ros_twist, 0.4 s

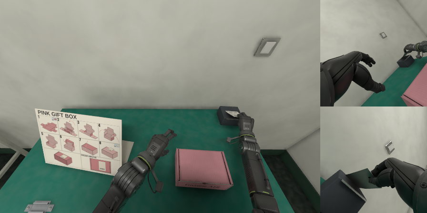R 596 -455 126, 82 -31 -48, 50 -3 87, 0, tips 13 38 104, 19 46 105, 6 46 105, -8 34 49, -18 33 45. L 383 -40 219, 53 -49 -70, -62 34 -71, 62, tips 13 -2 105, 20 -76 105, 5 -77 105, -8 -34 55, -18 -33 50. Base. Camera 132 -1 682, 70 0 -71, 0 -100 0

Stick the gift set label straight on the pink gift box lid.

right_twist: {linear: {x: -0.022, y: 0.003, z: 0.156}, angular: {x: 0.00, y: 0.00, z: 0.00}}
right_gripper: {position: 0.000}
right_thumb: {thumb_x: 0.000, thumb_y: 0.000, thumb_z: 0.000}
right_index: {index_x: 0.000, index_y: 0.000, index_z: 0.000}
right_middle: {middle_x: 0.000, middle_y: 0.000, middle_z: 0.000}
right_ring: {ring_x: 0.000, ring_y: 0.002, ring_z: -0.002}
right_little: {little_x: 0.000, little_y: 0.000, little_z: 0.000}
left_twist: {linear: {x: 0.001, y: 0.000, z: 0.000}, angular: {x: 0.00, y: 0.00, z: 0.00}}
left_gripper: {position: 0.062}
left_thumb: {thumb_x: 0.000, thumb_y: 0.000, thumb_z: 0.000}
left_index: {index_x: 0.000, index_y: 0.000, index_z: 0.000}
left_middle: {middle_x: 0.000, middle_y: 0.000, middle_z: 0.000}
left_ring: {ring_x: 0.000, ring_y: 0.000, ring_z: 0.000}
left_little: {little_x: 0.000, little_y: 0.000, little_z: 0.000}
cmd_vel: {linear: {x: 0.000, y: 0.000}, angular: {z: 0.000}}
